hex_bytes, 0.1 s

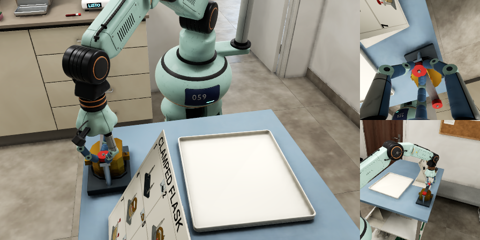R -202 562 616, -1 100 -2, -74 1 67, 23, tips 0 -21 146, 18 4 145, -13 14 145. Base. Camera 693, -1 59 81, 100 1 0

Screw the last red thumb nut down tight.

7F97FA80C800800800E0680078C8278A880083478F883840800800800
